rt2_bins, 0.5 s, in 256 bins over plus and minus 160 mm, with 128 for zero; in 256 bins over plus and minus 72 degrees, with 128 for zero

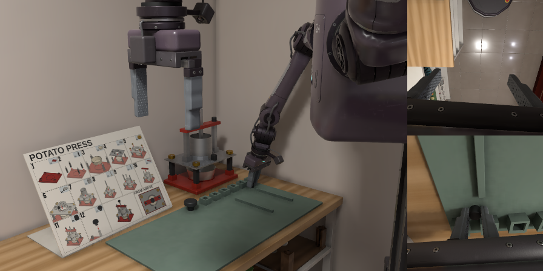R 275 -632 25, 20 -14 -97, 56 83 0, 19. L 377 277 482, 0 0 -100, -78 62 0, 110. Base. Camera 232 876 615, 14 -96 -26, -99 -14 -1

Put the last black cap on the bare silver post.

0 129 128 141 128 128 128 255 128 128 128 128 128 128 0 128 128 128
